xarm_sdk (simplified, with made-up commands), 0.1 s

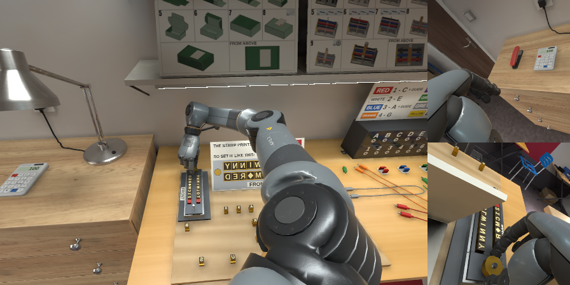R 519 -447 938, 0 0 -100, -35 94 0, 12, tips 17 27 124, 25 65 125, 6 45 63, -14 42 56. L 568 207 1303, 0 0 -100, -100 0 0, 96, tips 17 13 122, 29 -106 123, 6 -107 125, -18 -107 121. Base. Head -51 38. Camera 103 -69 1493, 50 -61 -61, -78 -63 0
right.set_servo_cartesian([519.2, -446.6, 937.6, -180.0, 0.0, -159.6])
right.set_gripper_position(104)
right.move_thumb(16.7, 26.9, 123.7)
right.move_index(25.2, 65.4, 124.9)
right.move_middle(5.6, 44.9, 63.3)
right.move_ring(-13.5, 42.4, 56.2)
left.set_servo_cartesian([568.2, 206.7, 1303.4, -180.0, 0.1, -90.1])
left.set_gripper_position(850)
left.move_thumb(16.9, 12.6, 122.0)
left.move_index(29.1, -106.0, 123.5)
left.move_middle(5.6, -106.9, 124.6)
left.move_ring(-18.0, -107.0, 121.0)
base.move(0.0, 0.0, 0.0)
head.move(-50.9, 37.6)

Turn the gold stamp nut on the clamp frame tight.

right.set_servo_cartesian([519.6, -444.0, 939.6, -180.0, 0.0, -137.9])
right.set_gripper_position(117)
right.move_thumb(15.6, 25.9, 123.7)
right.move_index(25.2, 67.4, 124.9)
right.move_middle(5.6, 44.5, 63.6)
right.move_ring(-13.4, 42.0, 56.5)
left.set_servo_cartesian([569.4, 208.1, 1302.6, -180.0, 0.0, -90.1])
head.move(-50.7, 37.6)
